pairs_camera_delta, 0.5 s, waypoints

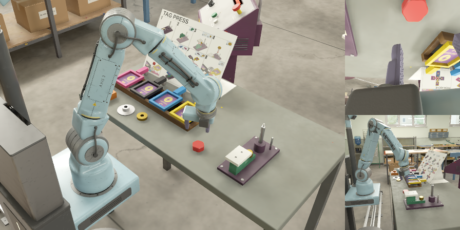R 117 48 1303, 6 64 76, -96 -16 21, 61. Base. Camera 952, 0 -79 -62

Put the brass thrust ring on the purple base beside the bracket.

position x=-137 y=-61 z=+122 rotation rx=+11.6 ry=-22.2 rz=-17.6 | base forward=+0 left=+0 turn_left=+0.0
